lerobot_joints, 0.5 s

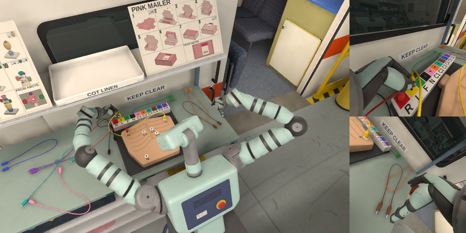R joints 77 137 -26 133 -85 72 -159, 439 -316 141, 0 0 -100, 100 0 0, 81, tips 13 -10 103, 18 89 104, 3 90 105. L joints 138 67 -124 66 -19 63 147, 700 185 97, -30 -63 -72, -92 40 4, 2, tips 13 -27 104, 13 -47 105, 6 -38 53. Torso joints 57. Base. Camera -226 263 1096, 58 -27 -76, -44 -90 -2
{"right_j1.pos": 77.3, "right_j2.pos": 136.9, "right_j3.pos": -25.7, "right_j4.pos": 133.4, "right_j5.pos": -85.4, "right_j6.pos": 71.6, "right_j7.pos": -159.0, "right_grip.pos": 100, "right_thumb_x.pos": 12.6, "right_thumb_y.pos": -10.3, "right_thumb_z.pos": 103.3, "right_index_x.pos": 17.8, "right_index_y.pos": 89.0, "right_index_z.pos": 104.3, "right_middle_x.pos": 3.4, "right_middle_y.pos": 89.6, "right_middle_z.pos": 105.3, "left_j1.pos": 137.6, "left_j2.pos": 66.9, "left_j3.pos": -124.0, "left_j4.pos": 65.5, "left_j5.pos": -18.9, "left_j6.pos": 62.7, "left_j7.pos": 147.4, "left_grip.pos": 3, "left_thumb_x.pos": 13.4, "left_thumb_y.pos": -27.4, "left_thumb_z.pos": 104.1, "left_index_x.pos": 13.5, "left_index_y.pos": -46.8, "left_index_z.pos": 105.4, "left_middle_x.pos": 5.7, "left_middle_y.pos": -37.6, "left_middle_z.pos": 53.0, "t1.pos": 56.6, "forward.pos": 0.0, "left.pos": 0.0, "turn_left.pos": 0.0}

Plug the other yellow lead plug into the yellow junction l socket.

{"right_j1.pos": 77.3, "right_j2.pos": 136.9, "right_j3.pos": -25.8, "right_j4.pos": 133.4, "right_j5.pos": -85.3, "right_j6.pos": 71.5, "right_j7.pos": -159.1, "right_grip.pos": 100, "right_thumb_x.pos": 12.6, "right_thumb_y.pos": -10.3, "right_thumb_z.pos": 103.3, "right_index_x.pos": 17.8, "right_index_y.pos": 89.0, "right_index_z.pos": 104.3, "right_middle_x.pos": 3.4, "right_middle_y.pos": 89.6, "right_middle_z.pos": 105.3, "left_j1.pos": 135.4, "left_j2.pos": 69.6, "left_j3.pos": -121.4, "left_j4.pos": 69.4, "left_j5.pos": -16.2, "left_j6.pos": 57.5, "left_j7.pos": 144.6, "left_grip.pos": 0, "left_thumb_x.pos": 15.7, "left_thumb_y.pos": -48.3, "left_thumb_z.pos": 95.3, "left_index_x.pos": 17.7, "left_index_y.pos": -25.3, "left_index_z.pos": 94.6, "left_middle_x.pos": 5.7, "left_middle_y.pos": -37.6, "left_middle_z.pos": 52.9, "t1.pos": 56.6, "forward.pos": 0.1, "left.pos": 0.0, "turn_left.pos": 0.0}
